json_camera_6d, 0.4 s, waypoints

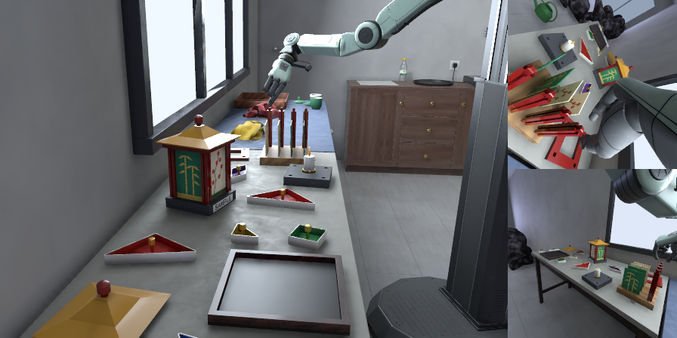R 68 -269 1821, -43 84 32, -11 30 -95, 17, tips 19 31 149, 20 81 150, 8 53 90, -13 48 80. Base. Camera 515, 0 -95 -30
{"arm": {"position": [0.068, -0.269, 1.821], "rotation": [0.894, 0.446, 0.036, -0.112, 0.301, -0.947], "gripper": 0.017, "thumb": [0.019, 0.031, 0.149], "index": [0.020, 0.081, 0.150], "middle": [0.008, 0.053, 0.090], "ring": [-0.013, 0.048, 0.080]}, "base": [0.000, 0.000, 0.000]}

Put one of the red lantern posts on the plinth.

{"arm": {"position": [0.068, -0.227, 1.837], "rotation": [0.889, 0.456, 0.030, -0.121, 0.298, -0.947], "gripper": 0.017, "thumb": [0.019, 0.031, 0.148], "index": [0.020, 0.082, 0.150], "middle": [0.008, 0.052, 0.090], "ring": [-0.013, 0.048, 0.080]}, "base": [0.000, 0.000, 0.000]}
